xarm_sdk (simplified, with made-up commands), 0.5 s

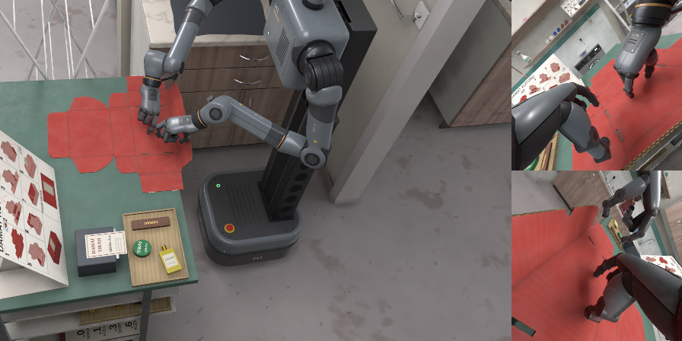R 533 -25 20, 32 5 -95, 1 100 5, 37, tips 14 13 124, 27 89 125, 6 44 70, -13 41 62. L 470 114 85, 19 1 -98, -97 14 -19, 41, tips 17 -8 118, 27 -86 120, 6 -44 75, -13 -40 67. Base. Camera 783 1263 1580, -31 -52 -79, -95 25 20
right.set_servo_cartesian([532.8, -25.4, 20.4, 176.7, 18.7, 178.4])
right.set_gripper_position(326)
right.move_thumb(13.7, 13.1, 123.7)
right.move_index(27.4, 89.0, 125.3)
right.move_middle(5.6, 43.7, 70.4)
right.move_ring(-13.2, 40.7, 62.5)
left.set_servo_cartesian([469.7, 113.6, 84.6, -169.0, 1.9, -98.0])
left.set_gripper_position(361)
left.move_thumb(16.9, -7.8, 117.8)
left.move_index(27.3, -86.2, 120.0)
left.move_middle(5.6, -43.9, 74.7)
left.move_ring(-13.1, -40.3, 66.5)
base.move(0.0, 0.0, 0.0)

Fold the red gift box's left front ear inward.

right.set_servo_cartesian([531.7, -30.5, 5.4, 177.5, 18.0, 178.5])
right.set_gripper_position(437)
right.move_thumb(17.0, 2.1, 123.9)
right.move_index(27.4, 91.7, 125.3)
right.move_middle(5.6, 44.0, 72.8)
right.move_ring(-13.3, 40.2, 64.5)
left.set_servo_cartesian([431.8, 143.3, 63.3, -165.6, 6.9, -109.2])
left.set_gripper_position(408)
left.move_thumb(17.0, -3.9, 122.2)
left.move_index(27.3, -89.2, 124.0)
left.move_middle(5.6, -44.3, 74.8)
left.move_ring(-13.1, -40.2, 67.0)
